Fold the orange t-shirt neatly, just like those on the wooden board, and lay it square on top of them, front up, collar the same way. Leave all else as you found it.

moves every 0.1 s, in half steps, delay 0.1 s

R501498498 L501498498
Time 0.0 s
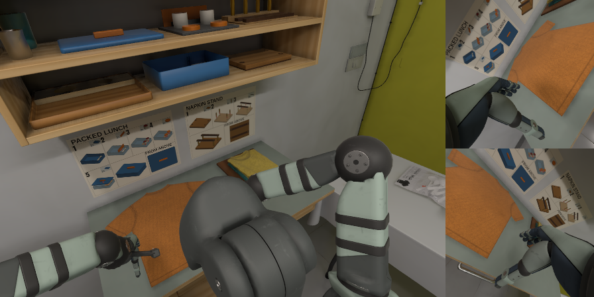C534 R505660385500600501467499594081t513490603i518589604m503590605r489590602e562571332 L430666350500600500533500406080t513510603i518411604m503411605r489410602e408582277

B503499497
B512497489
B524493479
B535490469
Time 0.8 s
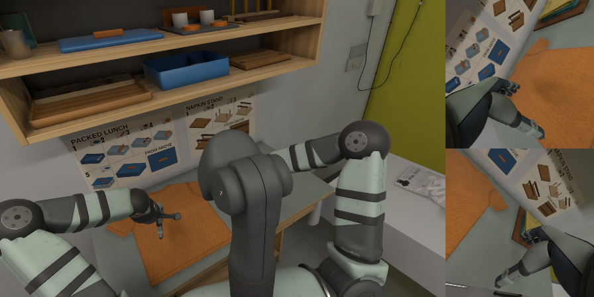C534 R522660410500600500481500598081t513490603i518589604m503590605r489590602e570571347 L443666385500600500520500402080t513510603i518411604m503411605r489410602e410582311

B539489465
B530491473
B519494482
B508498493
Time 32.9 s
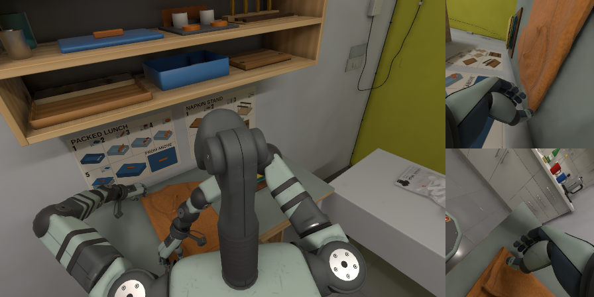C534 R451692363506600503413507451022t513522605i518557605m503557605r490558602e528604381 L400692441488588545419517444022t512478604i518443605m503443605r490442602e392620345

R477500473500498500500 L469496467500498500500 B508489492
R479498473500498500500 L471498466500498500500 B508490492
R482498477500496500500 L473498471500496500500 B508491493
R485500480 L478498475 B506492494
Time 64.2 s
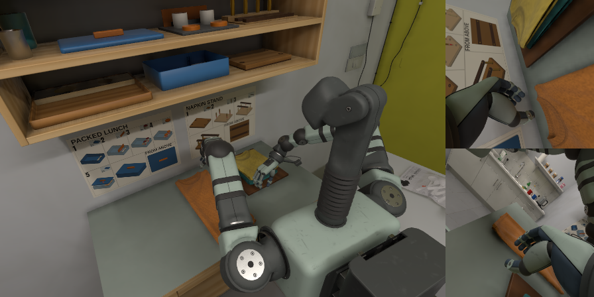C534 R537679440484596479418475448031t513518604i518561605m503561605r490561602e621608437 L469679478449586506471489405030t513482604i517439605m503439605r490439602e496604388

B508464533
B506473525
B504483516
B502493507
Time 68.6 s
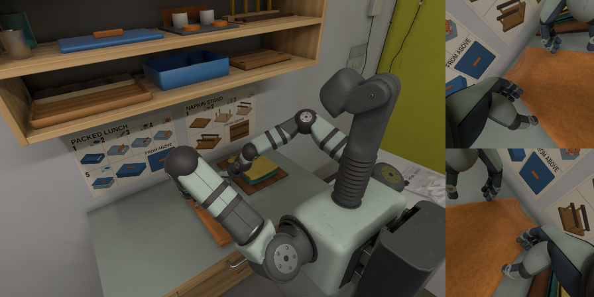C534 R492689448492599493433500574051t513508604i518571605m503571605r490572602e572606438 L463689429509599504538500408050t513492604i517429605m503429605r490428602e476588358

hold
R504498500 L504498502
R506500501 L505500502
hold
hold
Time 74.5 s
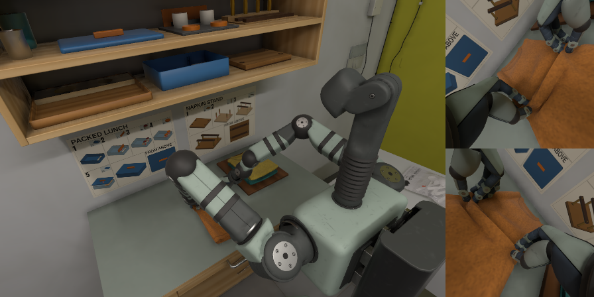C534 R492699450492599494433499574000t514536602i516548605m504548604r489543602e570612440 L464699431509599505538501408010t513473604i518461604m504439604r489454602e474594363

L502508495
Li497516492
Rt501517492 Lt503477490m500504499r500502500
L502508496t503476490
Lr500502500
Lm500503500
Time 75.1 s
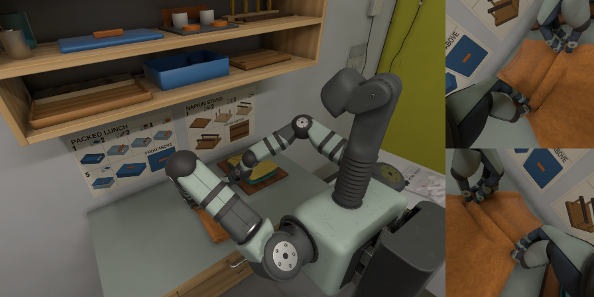C534 R493699449492599494433499574000t514536602i516549605m504548604r489542602e570612440 L464699431509599505538501408006t513470604i519459605m504443603r489456602e474594363

hold
Rm500492497 Lt502476489r500501500
Lm500503499
hold
Ri501484493
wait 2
Ri497485494r500499500
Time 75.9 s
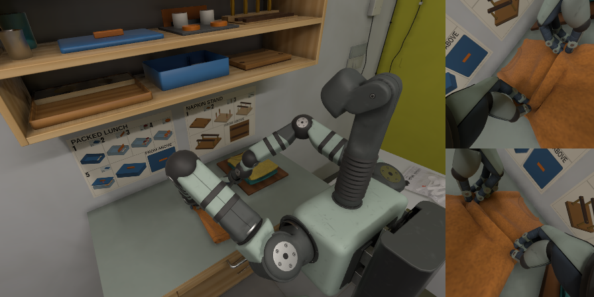C534 R493698450492599494433499574000t515536602i520548605m504548605r489542602e570612440 L464699431509599505538501408006t513470604i519459605m504444603r489458602e474594363

hold
hold
hold
Ri499484493
hold
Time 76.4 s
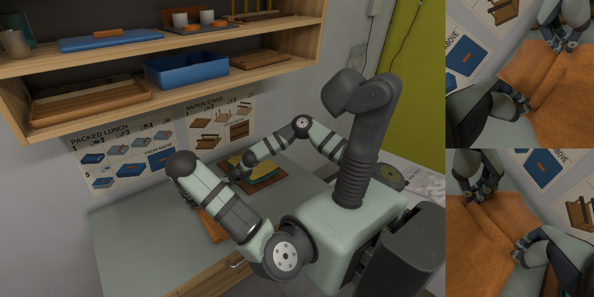C534 R492698449492599494433499574000t513536602i517548606m504547604r489541602e570612440 L464699431509599505538501408006t513470604i519459605m504444603r489458602e474594363

hold
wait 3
R505504498 L504504495
R505500498 L504498495
R505492498500500500500 L503490497500500500500t502476489
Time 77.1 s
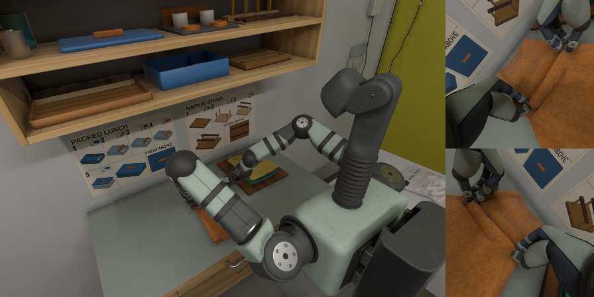C534 R493698449492599494433499574000t512536602i514548605m504547604r489541602e570612439 L464698431509599505538501408005t513470604i519459605m504445603r489458602e474594363

R505482498502500501500 L502482496502500501500
R505472498504500502500 L502472496504500502500
R505466498504500502500t503518491m500493497 L503466497503500503500
R503466499504500502500 L503466497503500503500t505480491m500501500
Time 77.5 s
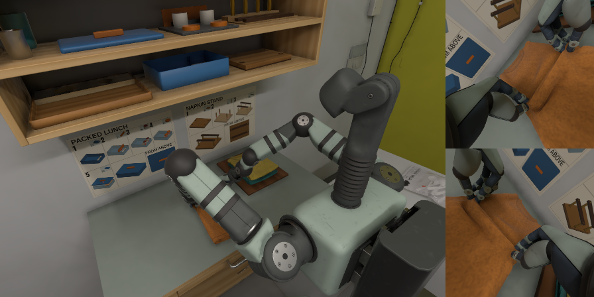C534 R493695449492600495433498574000t512536602i514548605m504547605r489541602e571609439 L464695430509599506538502408000t511465602i519459605m504446603r489458602e475592361

R503466499503500503500 L503466499504500502500t505482492r500501500
R504466500m501493497 L502466501504500502500
R504468500504500502500r500499500 L503466499t506491496
R503468499 L503466499503500503500
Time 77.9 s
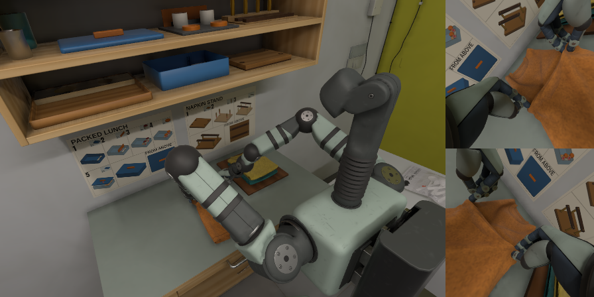C534 R493688449490599497433495574000t512536602i514548605m503546605r489541602e573604438 L464688430507599508538505408000t510454598i517467602m504446603r489458602e477587358

R503468499504500502500 L503468499t503514506i501495502m499498502r500501500
R504478502 L503480499502500501500t503510506m499501502r500503500
Li500492503r500499500
Lt504504504m500504501
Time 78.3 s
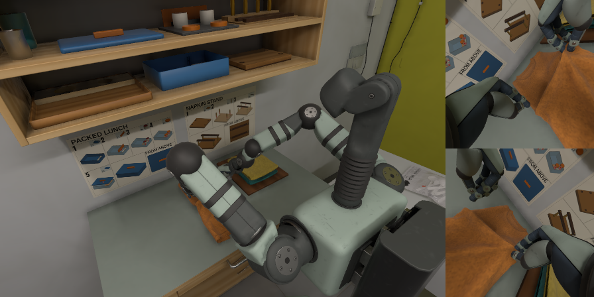C534 R493681449489599500433493573000t512536602i514548605m504546605r489540602e574600437 L464682430506599510538507408000t509459601i517465603m503445605r489460602e479583355

Li500494502m500505500
Lm500505500
Lt503505502i501496502m500506500
Lt503505501m500506500
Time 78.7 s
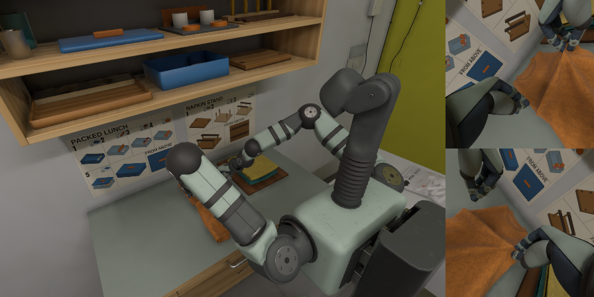C534 R493682449489599499433493574000t512536602i514548605m504546605r489540602e574600437 L464682430506599510538507408000t509459603i517462604m503450606r489458602e479584355

R503498499 Lm500507499
L503498499t503501500i501499501m501503499
Lt503499499i501499500m501502498
hold
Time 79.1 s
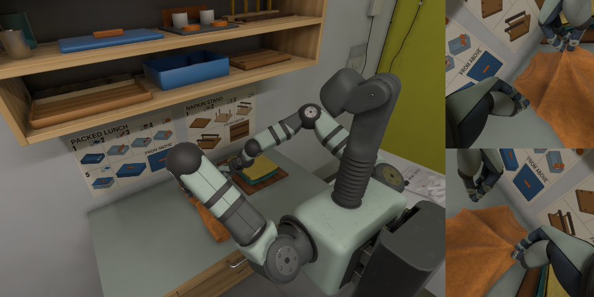C534 R493682449489599499433493574000t512536602i514548605m504546605r489540602e574600437 L464682430506599510538507408000t509461603i518461604m503454606r489458602e479584355

Lt502499500
hold
Lt502501501i501495502m500501500r500498501
L503500499t502512502i502486504m500492501r500490501
L504504500t502524501i502475503m500487500r500481501
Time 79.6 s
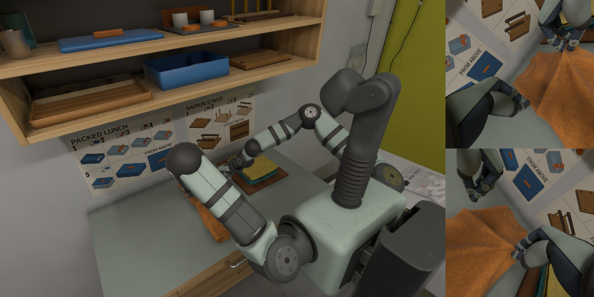C534 R493681449489599499433493574000t512536602i514548605m504546605r489540602e574600437 L464682430506599510538507408000t509461603i518462604m504453606r489458602e479583355

L504506500500498500500t502527501i501476501m500485499r500478500
L504506502i500481499m500486499r500485499
L504508500i499490498r500491499
L504508500500498500500
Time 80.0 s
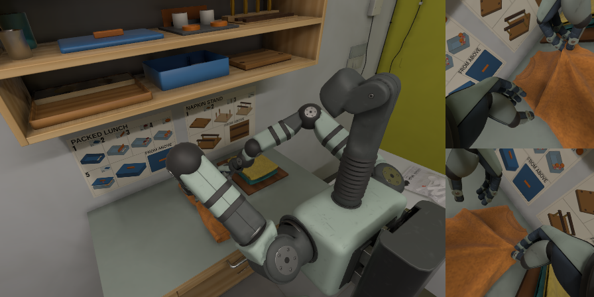C534 R493682449489599499433493574000t512536602i514548605m504546605r489540602e574600437 L464683430506599510539507408035t511485604i520437607m503438605r489436603e478584356

L504510500t501501500i499499499
L504512500498498499500i499500500
L504512502i499500500
L505514502500498500500
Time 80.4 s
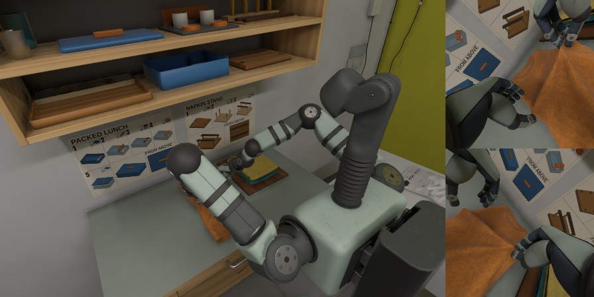C534 R493682449489599499433493574000t512536602i514548605m504546605r489540602e574600437 L465686430506599510540506409043t512489604i519433605m503433605r489433602e478586357

L506516501500498500500
L504518500498498499500
L506518501498496499500
L506518501
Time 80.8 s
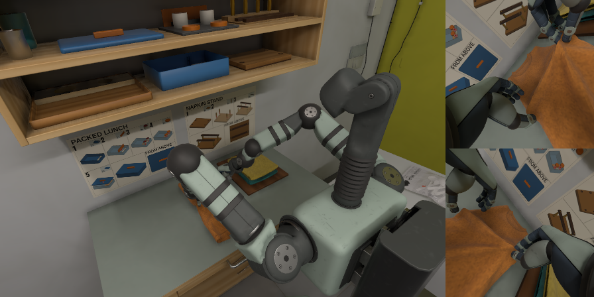C534 R493682449489599499433493574000t512536602i514548605m504546605r489540602e574600437 L465690431507599509542505409043t512489604i518433605m503433605r489433602e477588360

L504518500
L503518499
L500516500
L501514498
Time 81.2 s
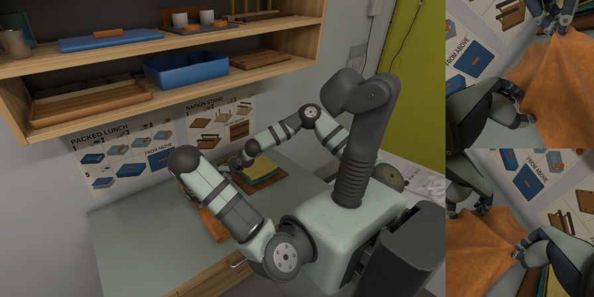C534 R493682449489599499433493574000t512536602i514548605m504546605r489540602e574600437 L466694431507599509543505410043t512489604i518433605m503433605r489433602e477590362

L503510499
L503508499
L503506499
L503504499
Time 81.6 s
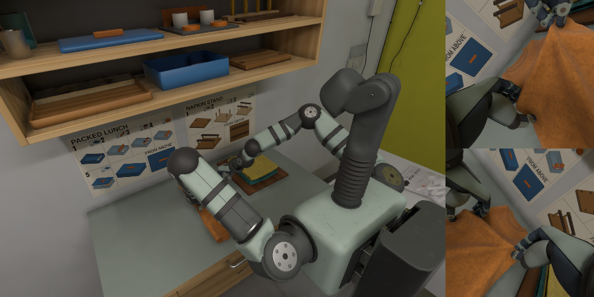C534 R493682449489599499433493574000t512536602i514548605m504546605r489540602e574600437 L466697431507599509543505410043t512489604i518433605m503433605r489433602e476592364

hold
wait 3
Lt501496500i500504500m500503500r500504500
Lt501495500i500505500m500505500r500505500
Li500505500
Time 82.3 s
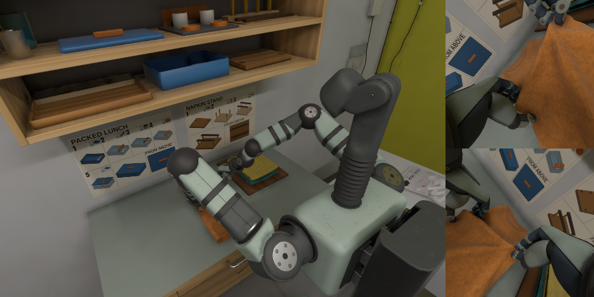C534 R493682449489599499433493574000t512536602i514548605m504546605r489540602e574600437 L466698431507599509543505410040t512487604i518435606m503434605r489434602e476593364

Lt500496500i500506500m500505500r500505500
Lt500496500i500506500m500505500r500505500
Lt500496500i500506500r500505500
Lt500496500i500506500m500505500r500505500
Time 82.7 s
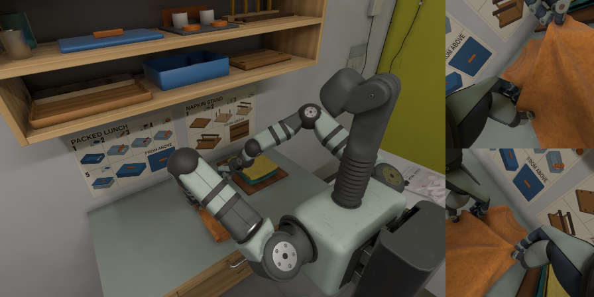C534 R493682449489599499433493574000t512536602i514548605m504546605r489540602e574600437 L466698431507599509543505410029t513483604i518441606m504441605r489440602e476593364

Lt500496500i500506500m500505500r500505500
Lt500496500i500506500r500505500
Lt500496500i500507500m500505500r500505500
Lt500495500i499507500m500505500r500505500
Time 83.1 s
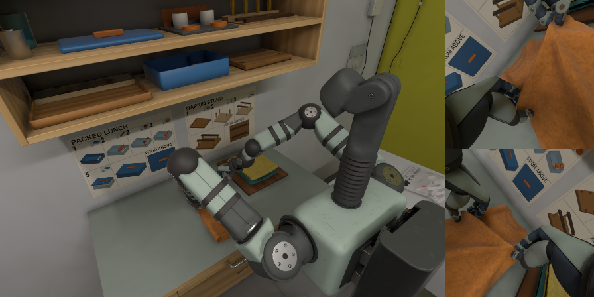C534 R493682449489599499433493574000t512536602i514548605m504546605r489540602e574600437 L466698431507599509543505410019t513479605i518448606m504446605r489446602e476593364

Lt500495500i499507499m500505500r500505500
Lt500495500i500508499m500505500r500505500
Lt500494500i500507499m500505500r500505500
Lt500493500i500507499m500505500r500505500
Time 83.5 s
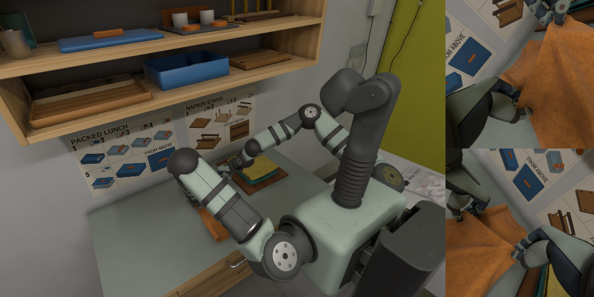C534 R493682449489599499433493574000t512536602i514548605m504546605r489540602e574600437 L466698431507599509543505410010t513476605i518454606m504451605r489452602e476593364

Lt500492500i500507498m500506500r500505500
Lt500493499m500506499r500506500
Lt500496499i499504499m500507499r500506500
Lm500507499
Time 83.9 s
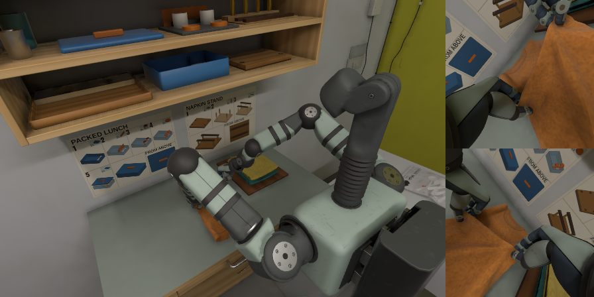C534 R493682449489599499433493574000t512536602i514548605m504546605r489540602e574600437 L466697431507599509543505410006t513475606i519457606m503455606r489458603e476593364

Lt500487497i499507498m500503498
Lt502475491i498514494m501505496
Lt504465485i498519491m501508494
Lt504463482i496520490m501510494
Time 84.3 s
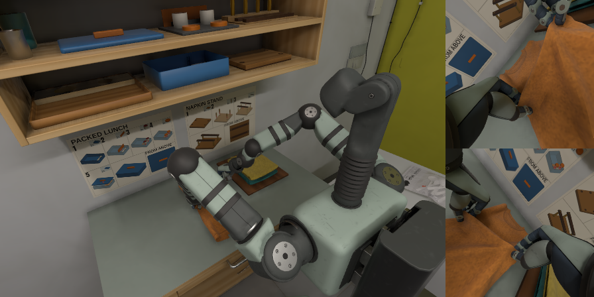C534 R493682449489599499433493574000t512536602i514548605m504546605r489540602e574600437 L466697431507599509543505410004t513474606i520459605m504456606r489462602e476593364

Lm500511494
L502500501
hold
hold
L500500500
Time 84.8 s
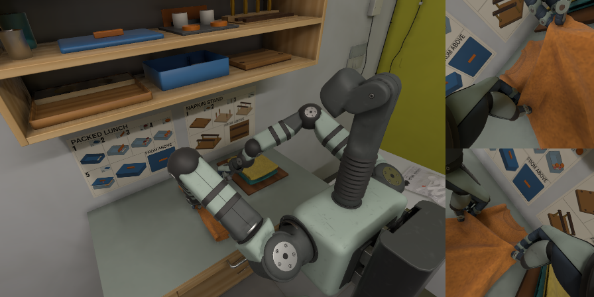C534 R493682449489599499433493574000t512536602i514548605m504546605r489540602e574600437 L466697431507599509543505410002t512473605i518458605m501456606r489462602e476593364

Li497521489
hold
L502498501
hold
hold
L500500500
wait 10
L503496499
R503498499 L503490499501500503500
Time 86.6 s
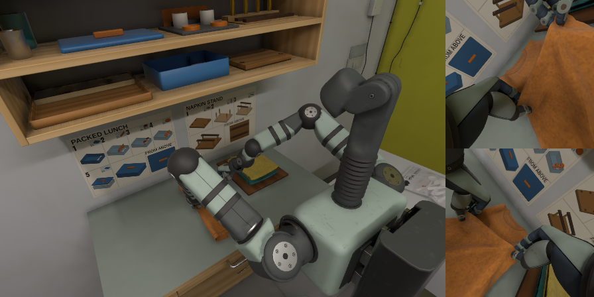C534 R493682449489599499433493574000t512536602i514548605m504546605r489540602e574600437 L465697431507599509543505410002t512472605i518457606m501456606r489462602e476593364

L501486498
L501482498502500501500
L501474498504500502500
R503496499 L501470498
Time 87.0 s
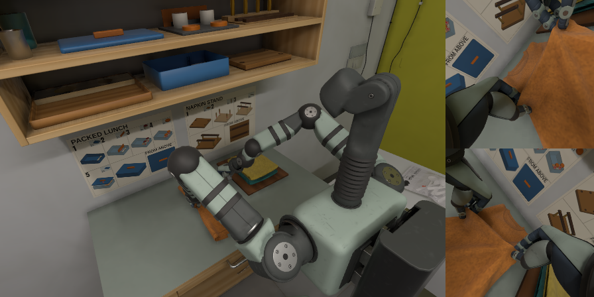C534 R493681449489599499433493574000t512536602i514548605m504546605r489540602e574600437 L465695431506599510543506410002t512472605i518458606m501456606r489462602e476591363

R503494499 L500468496503500503500
R503492499502500501500 L500466496505500504500
R503488499 L502464496
R503484497501500503500 L501464498504500502500
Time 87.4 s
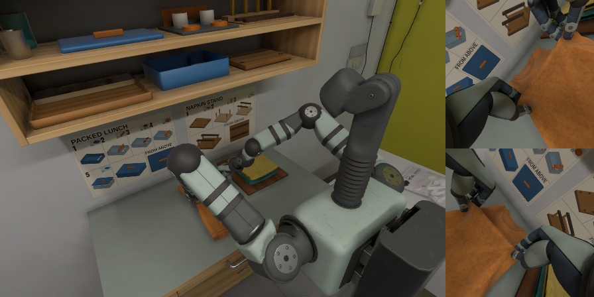C534 R493681449489599500433492574000t512536602i514548605m504546605r489540602e574600437 L465688431504599512543510410002t512472605i518458606m501456606r489462602e478587359

R504478500503500503500 L501464498504500502500
R503474499 L503466499504500502500
R503470499504500502500 L503466499503500503500
R503468499505500502500 L503464499503500503500
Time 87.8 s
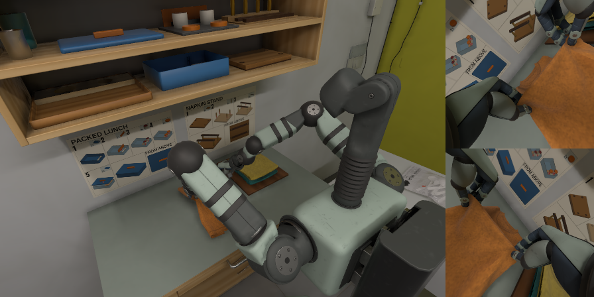C534 R493676449487599502433490573000t512536602i514548605m504546605r489540602e576597436 L464680431503599515543512410002t512472605i518457606m501456606r489462602e480583355

R503468497505500504500 L504464500505500502500
R505466498505500504500 L504466500505500502500
R504466500 L503466499
R503466499504500502500 L503464499503500503500
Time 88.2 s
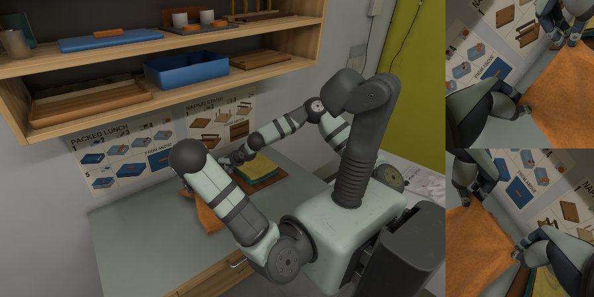C534 R493669449485599505433486573000t512536602i514548605m504546605r489540602e577593434 L464673431501598518542516411002t512472605i518457606m501456606r489462602e482579351

R503466499505500504500 L503464499505500504500
R503466499505500504500 L503466497
R503466499505500502500 L503466497504500502500
R503466499505500502500 L504466500504500502500
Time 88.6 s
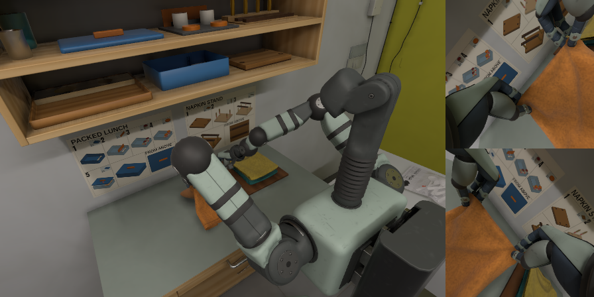C534 R493662449483598508433482572000t512536602i514548605m504546605r489540602e579589433 L464666431499598521542519411002t512472605i518457606m501456606r489462602e485575347

R503468499505500504500 L504466500504500502500
R504470500 L503468499503500503500
R504474500504500502500 L503474499503500503500
R503478499504500502500 L503478499
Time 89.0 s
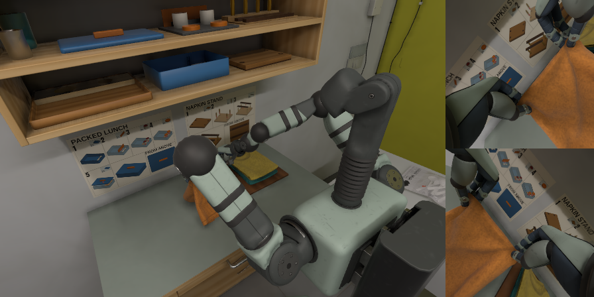C534 R493655449481597511434478572000t512536602i514548605m504546605r489540602e581586431 L464659430497597523542522412002t512472605i518457606m501456606r489462602e487573343

R502484496 L503484499502500501500
R503488499502500501500 L502486501
hold
hold
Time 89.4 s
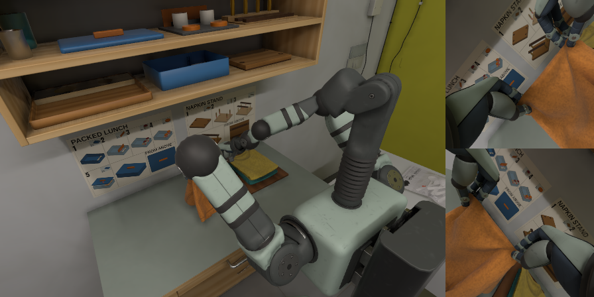C534 R493651449480597513434476571000t512536602i514548605m504546605r489540602e582584429 L464655431496597524541524412002t512472605i518457606m501456606r489462602e488571342

hold
hold
hold
hold
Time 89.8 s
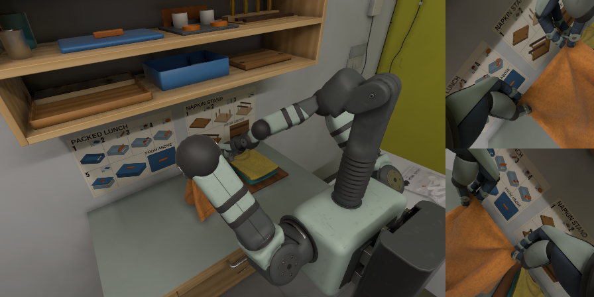C534 R493651449480597514434476571000t512536602i514548605m504546605r489540602e582584429 L464655431496597524541524412002t512472605i518457606m501456606r489462602e488571342

hold
hold
hold
hold
hold
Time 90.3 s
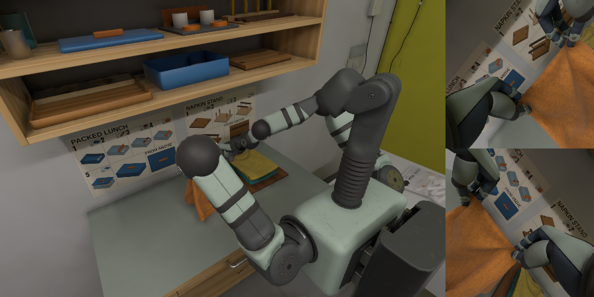C534 R493651449480597514434476571000t512536602i514548605m504546605r489540602e582584429 L464655431496597524541524412002t512472605i518457606m501456606r489462602e488571342

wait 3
R503492499501500503500 L503494499504500502500
R502488501503500503500 L503488499505500502500
R502482501505500504500 L503480499505500504500
R504476502508500506500e504498502 L502474501507500505500
R504474502508500506500 L502472501510500507500
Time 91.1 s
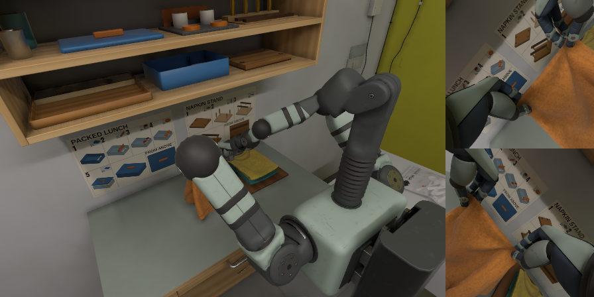C534 R493649450478596516434473571000t512536602i514548605m504546605r489540602e583583429 L464653431495596527541527413002t512472605i518457606m501456606r489462602e489571340

R502474501508500506500 L502472501510500507500
R501472503510500507500 L501470503508500506500
R502472501510500507500 L501470503508500506500
R501472503508500506500 L502470501510500507500
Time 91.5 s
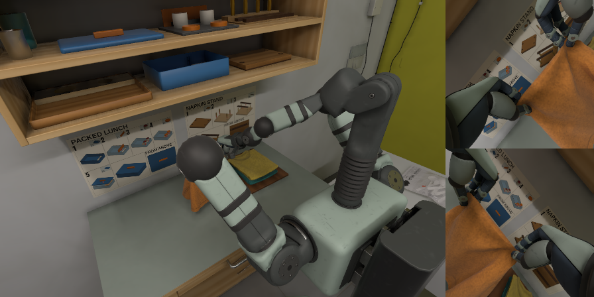C534 R493643450473594522436465568000t512536602i514548605m504546605r489540602e584582428 L464647432490594534539535415002t512472605i518457606m501456606r489462602e490569337

R501472503508500506500 L502470501511500505500e496502485
R501472503510500507500 L500472500511500505500e496502485
R502472501510500507500 L500472500510500507500e500500489
R502474501508500506500 L502472501508500506500e501498492
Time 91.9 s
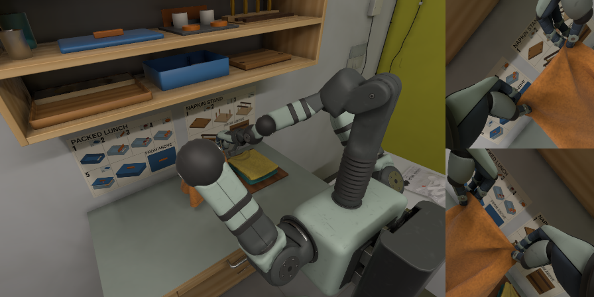C534 R492637451469591529438458566000t512536602i514548605m504546605r489540602e585580426 L463640432487590541538543418002t512471605i518457606m501456606r489462602e490569334

R503474503508500506500 L504474502508500506500e501498494
R503480503507500505500 L504480502507500505500
R502488501 L502486501
R503494499502500501500 L502492501502500501500
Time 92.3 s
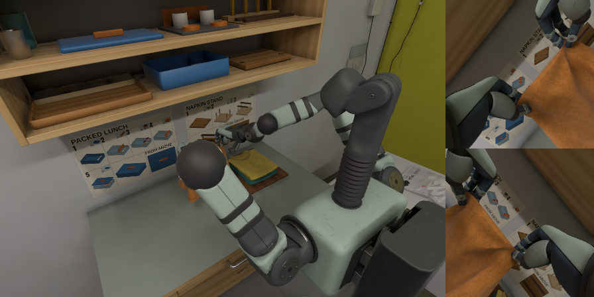C534 R492632452466587534439451563000t512536602i514548605m504546605r489540602e586578425 L463635433483587546536549421002t513471605i518456606m501456606r489462602e491568331

L503496499
hold
hold
hold
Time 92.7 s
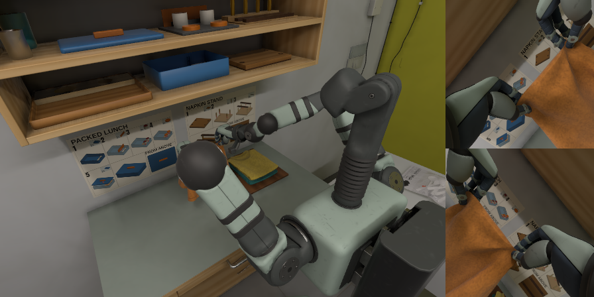C534 R492631452465587535440451563000t512536602i514548605m504546605r489540602e586578424 L463634433483587547536550421002t513471605i518456606m501456606r489462602e491568331

hold
hold
hold
hold
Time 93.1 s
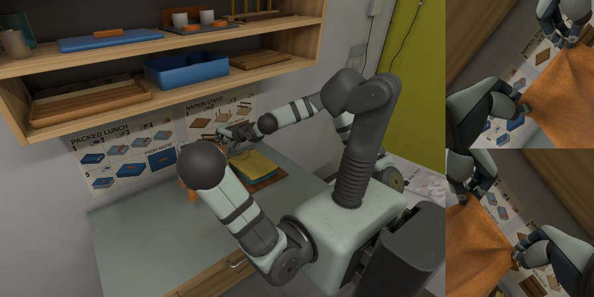C534 R492631452465587535440451563000t512536602i514548605m504546605r489540602e586578424 L463634433483587547536550421002t513471605i518456606m501456606r489462602e491568331

hold
hold
hold
hold
hold
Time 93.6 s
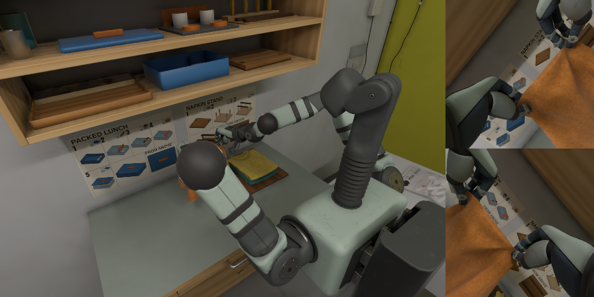C534 R492631452465587535440451563000t512536602i514548605m504546605r489540602e586578424 L463634433483587547536550421002t513471605i518456606m501456606r489462602e491568331

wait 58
R507498505 L505498504
R509498510 L508498512502500501500
R510498517501500503500 L510498517
R513498521 L511498520501500503500
R514500523502500501500 L513498525
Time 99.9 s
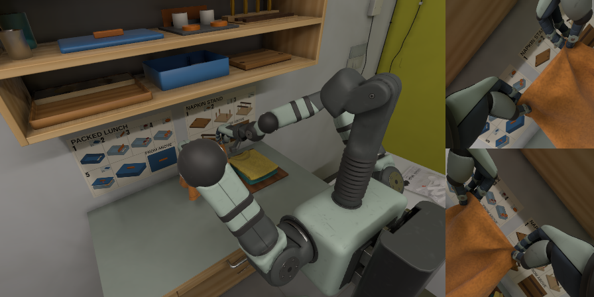C534 R493631454465587535440450562000t512536602i514548605m504546605r489540602e588578426 L464634435483586547536550421002t513471605i518456606m501456606r489462602e491568333

R516500529502500501500 L516498529504500502500
R518500534501500503500 L518500534
R518500538503500503500 L520500539504500502500
R522500545504500502500 L520498544503500503500
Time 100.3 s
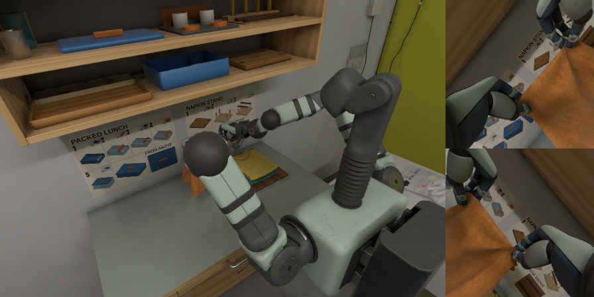C534 R495631461464586536440449562000t512536602i514548605m504546605r489540602e592579429 L466635442482585549535552422002t513471605i518456606m501456606r489462602e493568340

R523498547504500502500 L520498548503500503500
R525498548503500503500 L522500549504500502500
R523498547503500503500 L524500550504500502500
R523500547504500502500 L523498552505500504500
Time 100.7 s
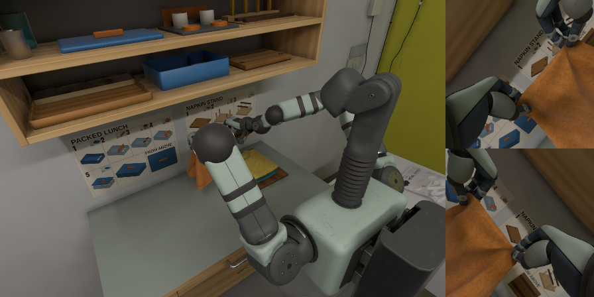C534 R500632472463584538441446561000t512536602i514548605m504546605r489540602e597581434 L470635453480584550534554423002t513471605i518456606m501456606r489462602e496569350

R524500550504500502500 L521498551
R522500549503500503500 L522500549504500502500
R523500547503500503500e524522526 L523500547504500502500
R523498547505500502500 L522498549505500504500
